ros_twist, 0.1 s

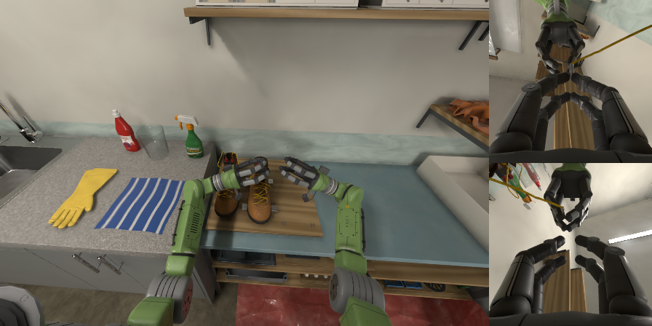R 580 -102 300, 15 92 37, -94 1 34, 14, tips 18 -15 146, 18 15 147, -18 15 147, -18 -15 146. L 584 -28 287, 23 -93 29, 94 13 -33, 1, tips 18 8 147, 18 -9 147, -18 -6 147, -18 5 147. Base. Camera 116 14 723, 74 4 -67, 6 -100 1

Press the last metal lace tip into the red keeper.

right_twist: {linear: {x: -0.013, y: 0.085, z: -0.032}, angular: {x: 0.32, y: 0.28, z: -0.04}}
right_gripper: {position: 0.015}
right_thumb: {thumb_x: 0.000, thumb_y: 0.000, thumb_z: 0.000}
right_index: {index_x: 0.000, index_y: 0.000, index_z: 0.000}
right_middle: {middle_x: 0.000, middle_y: 0.000, middle_z: 0.000}
right_ring: {ring_x: 0.000, ring_y: 0.000, ring_z: 0.000}
left_twist: {linear: {x: -0.024, y: 0.029, z: 0.036}, angular: {x: -0.61, y: 0.21, z: -0.13}}
left_gripper: {position: 0.000}
left_thumb: {thumb_x: 0.000, thumb_y: 0.000, thumb_z: 0.000}
left_index: {index_x: 0.000, index_y: 0.000, index_z: 0.000}
left_middle: {middle_x: 0.000, middle_y: 0.000, middle_z: 0.000}
left_ring: {ring_x: 0.000, ring_y: 0.000, ring_z: 0.000}
cmd_vel: {linear: {x: 0.000, y: 0.000}, angular: {z: 0.00}}
